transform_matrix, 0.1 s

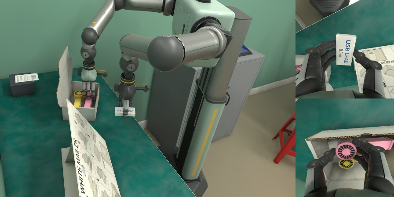R 554 -55 872, -1 -1 -100, 8 100 -1, 48, tips 0 -30 145, 23 27 146, 0 36 147, -23 27 146. L 388 212 955, 0 -1 -100, 8 100 -1, 39, tips 0 29 145, 23 -28 146, 0 -28 146, -23 -28 147. Base. Camera 498 1056 1622, -19 -80 -57, -98 15 12
right matrix: -0.997 0.077 -0.006 0.554 0.077 0.997 -0.013 -0.055 0.005 -0.014 -1.000 0.872; gripper: 0.048; thumb: 0.000 -0.030 0.145; index: 0.023 0.027 0.146; middle: 0.000 0.036 0.147; ring: -0.023 0.027 0.146
left matrix: -0.997 0.079 -0.002 0.388 0.079 0.997 -0.008 0.212 0.001 -0.008 -1.000 0.955; gripper: 0.039; thumb: 0.000 0.029 0.145; index: 0.023 -0.028 0.146; middle: 0.000 -0.028 0.146; ring: -0.023 -0.028 0.147
base: 0.000 0.000 0.000

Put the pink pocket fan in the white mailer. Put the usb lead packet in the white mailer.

right matrix: -0.997 0.076 -0.002 0.553 0.076 0.997 -0.010 -0.055 0.001 -0.011 -1.000 0.858; gripper: 0.034; thumb: 0.000 -0.023 0.143; index: 0.023 0.025 0.146; middle: 0.000 0.028 0.146; ring: -0.023 0.025 0.145
left matrix: -0.997 0.079 -0.001 0.387 0.079 0.997 -0.009 0.212 0.000 -0.009 -1.000 0.955; gripper: 0.024; thumb: 0.000 0.014 0.141; index: 0.023 -0.020 0.145; middle: 0.000 -0.020 0.144; ring: -0.023 -0.019 0.145
